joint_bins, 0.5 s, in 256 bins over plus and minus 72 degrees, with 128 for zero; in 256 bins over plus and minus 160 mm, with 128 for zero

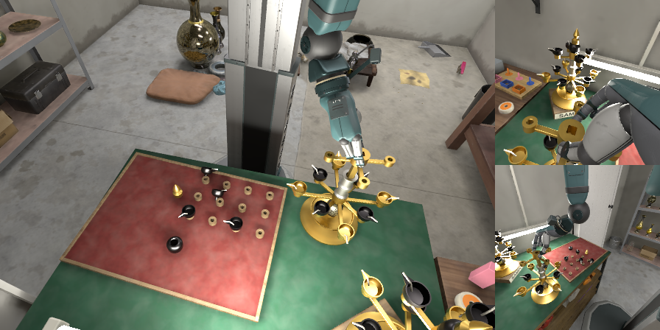R joints -43 65 121 -54 47, 395 356 275, -7 53 -84, 99 12 0, 18, tips 16 24 124, 16 69 126, 6 45 63. Torso joints 970. Base. Camera 844 251 700, -61 -19 -77, -33 94 3

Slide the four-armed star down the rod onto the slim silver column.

128 130 126 127 128 6 128 128 128 128 128 128 128 128 128 128 128 128 128
